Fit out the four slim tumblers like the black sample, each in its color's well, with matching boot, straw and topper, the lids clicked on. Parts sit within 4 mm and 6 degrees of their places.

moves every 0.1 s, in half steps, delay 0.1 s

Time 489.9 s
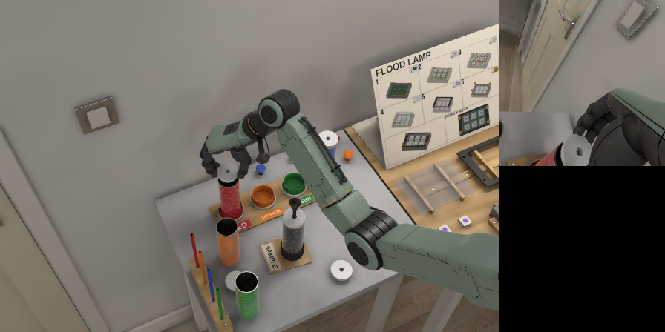C552 R476786468500600500403500526044t519522649i531584650m508585650r487552567e556766405

R502514499
R502518499
R500516500
R500514500
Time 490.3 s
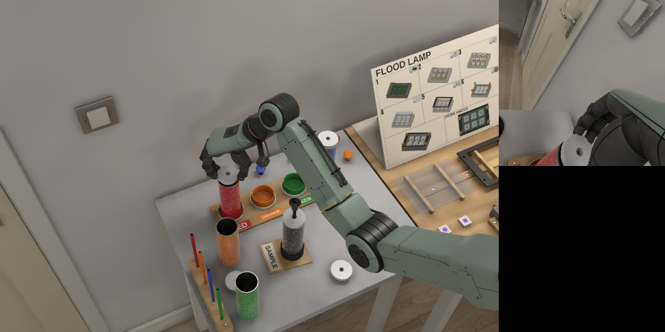C552 R476789468500600500403500526044t519522649i531584650m508585650r487552567e556767404

R500514500
R500514500
R502516499
R502522499
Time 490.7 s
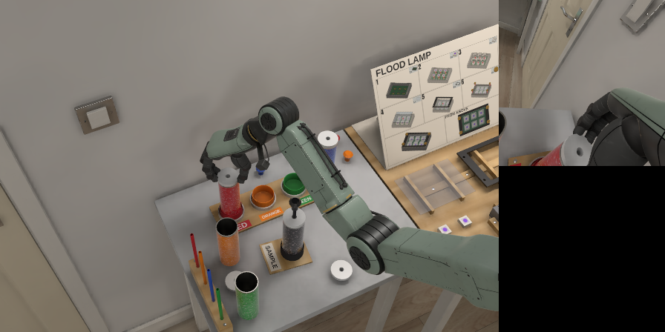C552 R476791468500600501403499526044t519522649i531584650m508585650r487552567e557768404

R502528499
R502528499
R502528499
hold
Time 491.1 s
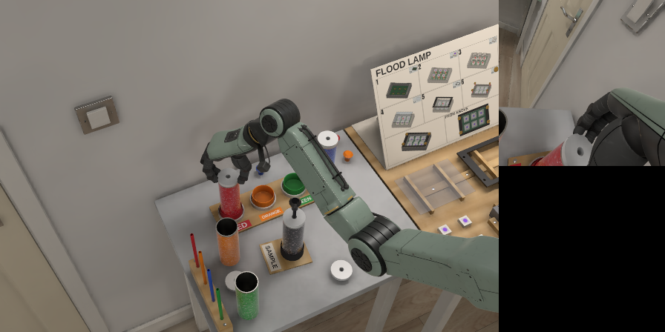C552 R476792468499600501403499526044t519522648i531584650m508585650r487552567e557768403

hold
R503520500t501519497i499491499m500491498
R503512500t500501500i500500501m500499500
R500508500t500499500i500501500m500501500
R502504499
R502500499t500500499i500501499m500501500
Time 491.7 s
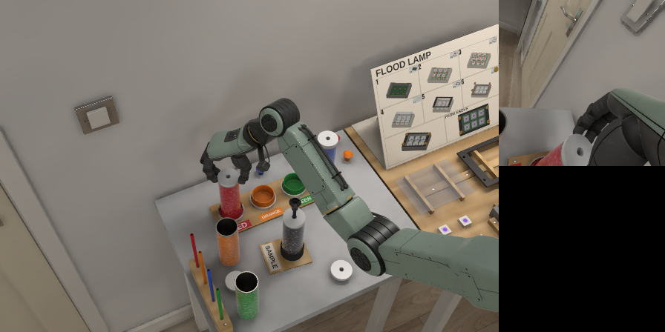C552 R476792468499600501403499526047t519520649i532585650m508586650r487552567e557769403

R502498499m500501500
R500482500t500496500i500505500m500505500r500500501
R500468500t500494500i499510500m500510499r500498505
R500474500t500492501i499512501m500512500r500499506
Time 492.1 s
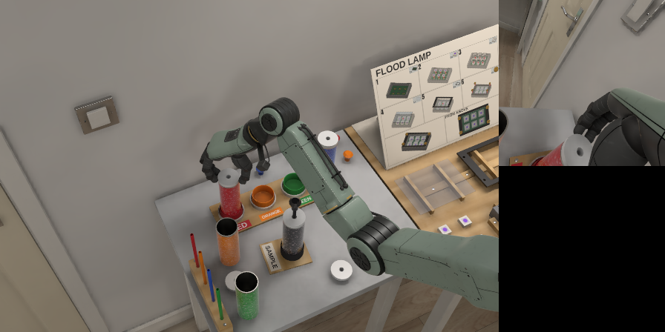C552 R476791468500600500403500526050t519518648i532587650m508589650r487552568e557768404

Rt500495500i499509500m500508500r500499506
Rt501499500r500499506
Rr500498505
Rr500499504
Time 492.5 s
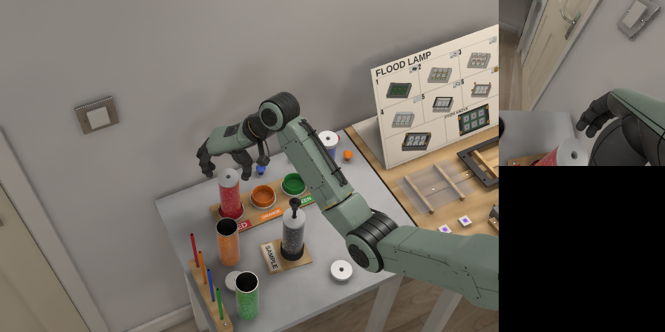C552 R476787468500600500403500526069t519511648i531599650m508600650r487551574e556767404

Rt500498501i499504501m499494498
Rt500490502i496512502m498478488r500500501
Rt500481501i494516501m499457463
Rt500479499i493519498m500461453r500499501
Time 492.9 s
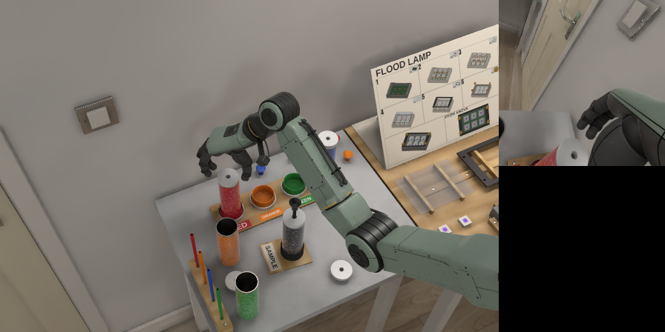C552 R476787468500600500403500526070t519509649i529605651m507591646r487549579e556767404

Rt500485497i493513497m502478456
hold
Ri497502499
Rm500500496
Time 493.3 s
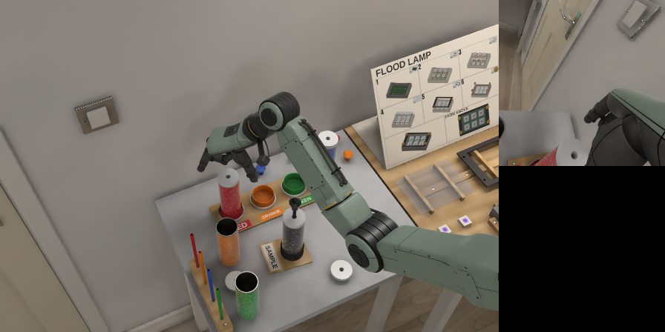C552 R476787468500600500403500526081t520488648i521624649m508553593r487548580e556767404

Rm500500498
R500498497t500507501i500498500
R495486481t500510501i500495501
R488476459t500512501i500492501
R479470435500504503500t500511500i500491501
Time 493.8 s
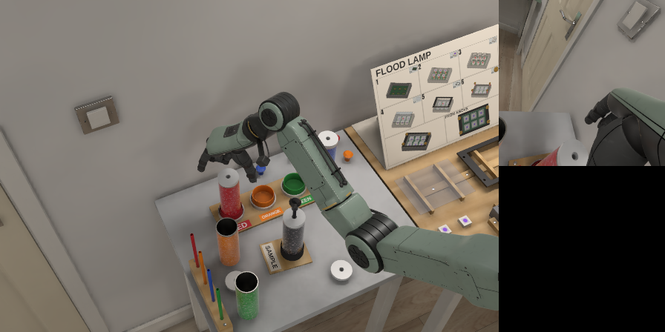C552 R476786466500600500403499526075t520493648i520622649m508553590r487548580e556767404

R474468416501510504500t500511500i500490500
R472470410501514504500t500511500i500490500
R469474412501514504500t500511500i500490500
R465484413501514504500t500511500i500490500
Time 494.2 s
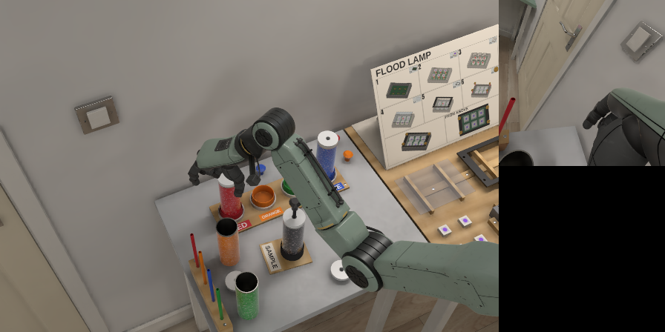C552 R470779449496600502405496532055t520507648i520609650m508553590r487548580e554772394

R459494413501512504500t500511500i500489500
R456498415501508504500t500510500i500489500
R461502421501506502500t500509500i500489500
R472506445t500508500i500489500
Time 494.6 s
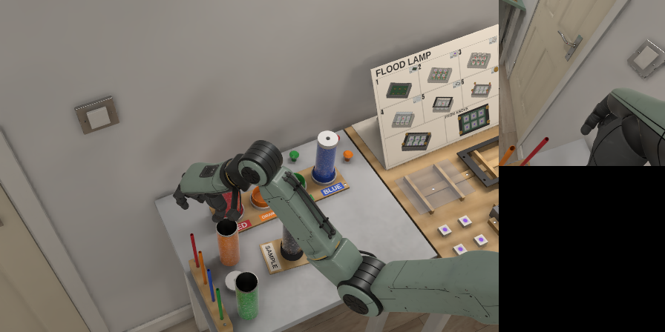C552 R463777432493600503409493540037t520519648i520598650m508553590r487548580e550776383

R487512470t500508500i500489500
R496510488t500500499i500497500
R499502498498500501500t501512498i502487498m500500498r500500497
Rt500499500i500499500m500500501r500501500
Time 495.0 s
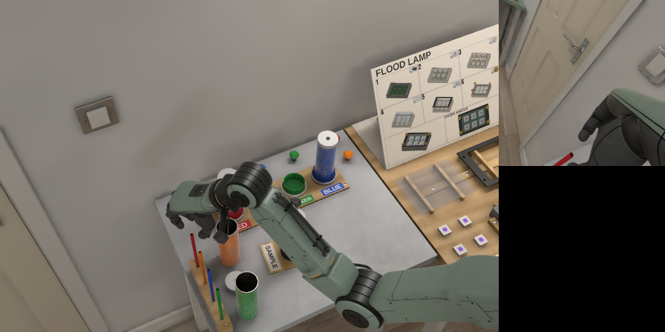C552 R458779422493600504410492542020t520529648i520584650m508552589r487548580e549778378

R500500500t500501501i500497501m500500501r500500501
Rt500500501i500499500m500500501r500500501
Rt501515497i502485496m500500497r500500498
Rt500501500i500498500m499500500r499500500
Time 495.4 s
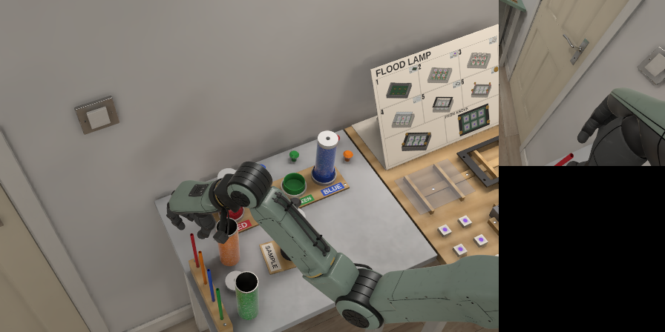C552 R458779422493600503410492542017t520530648i520581650m508552590r487548580e549778378

R500510500t499500500i499500501m500500501r500500501
R500520500t499498502i499503503
R500530500i500498501
R500534500t500504500i501495500
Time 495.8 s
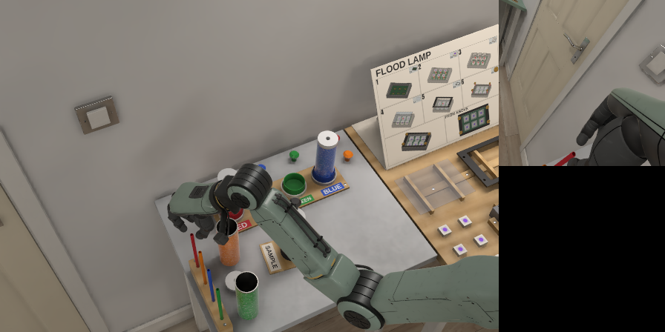C552 R458781422493600503410492542010t519535648i521576650m508552590r486548580e550779377

R503530500t500506500i501493500
R503520500i501494500
R500510500t500504500i501494500
Rt500505500i501493500
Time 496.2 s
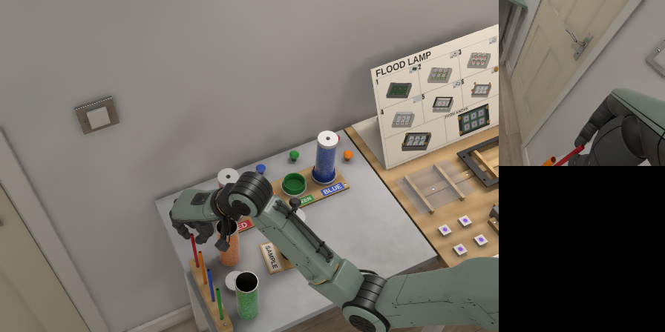C552 R458787422493600503410492542001t520541649i522569651m508552590r487548580e553781376

hold
Rt500502499i500496498
Rt501506498i501493497m500500497r500500497
Rm500499496r500500496
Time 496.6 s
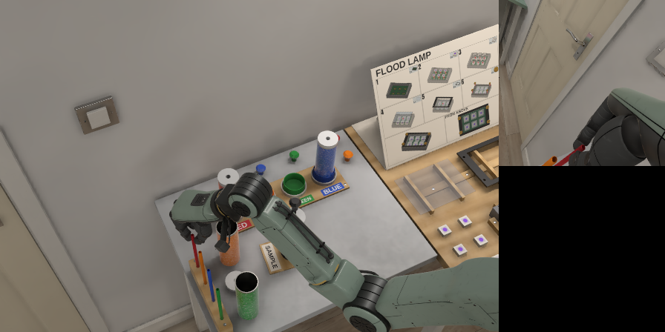C552 R458787422493600503410492542000t519542649i522566651m508552590r487548580e553781376

Rt501508498i501493498
Rm500500496r500500496
Rm500500496
Ri501492498m500500496r500500497
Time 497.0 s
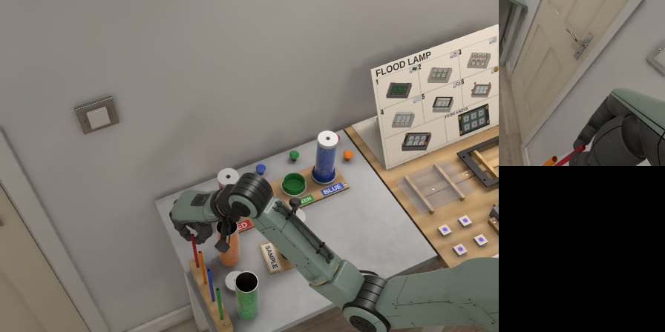C552 R458788422493600503410492542000t519543649i522566651m508552585r487549576e553781376

R500494500m500500496r500501497
R500464500
R500432500
R500420500m500501498r500501498
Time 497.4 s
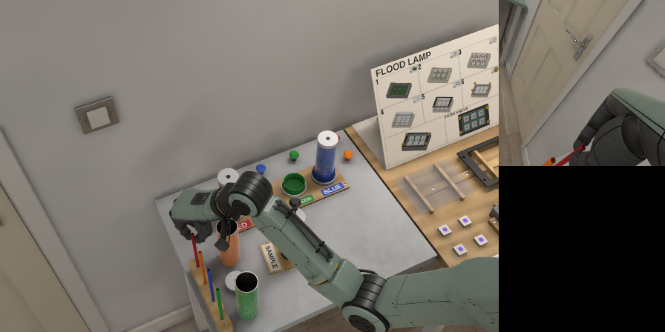C552 R458785422493600503410492542000t519543649i522565651m508552580r487549572e552780377

R501424504
R509428524
R516428546
R522428564
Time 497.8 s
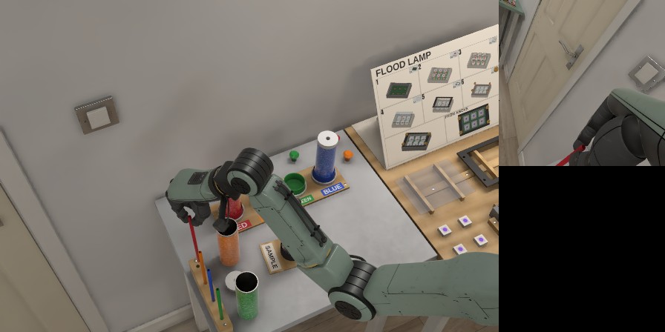C552 R458768424493600504410492542000t519543649i522565651m508553578r487550570e545773382

R530424573
R534422572
R537422570
R541438575
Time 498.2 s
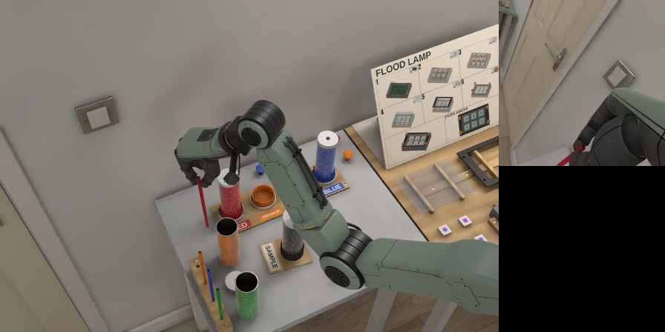C552 R464751439493600503410492542000t519543649i522565651m508553578r487550570e541762395

R544456585
R541478595
R535494592
R523506568
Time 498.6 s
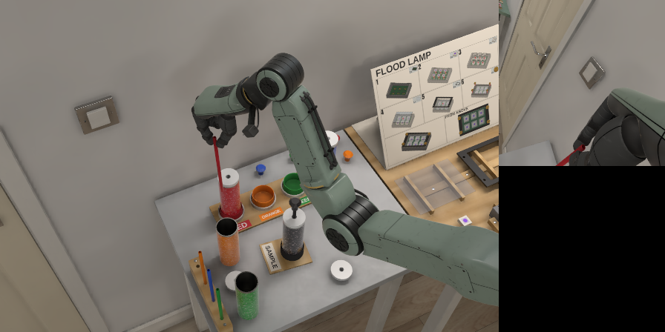C552 R474741457493600503410492542000t519543649i522565651m508553578r487550570e544753409

R514510540
R505510516
hold
hold
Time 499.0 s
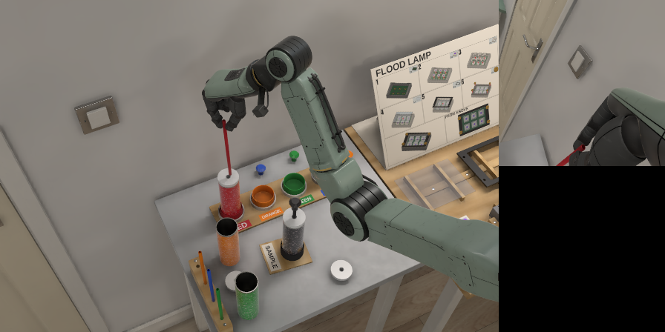C552 R477743468493600503409492542000t519543649i522565651m508553578r487550570e548751414

hold
R496502501
R491504502
R491506502
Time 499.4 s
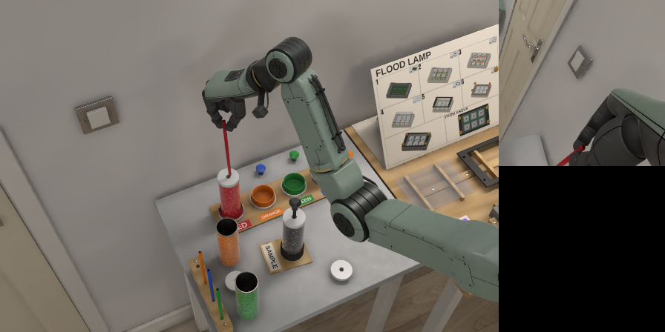C552 R477743468493600503410492542000t519543649i522565651m508553578r487550570e548751413

R497508500
R502512499
R503512500
hold
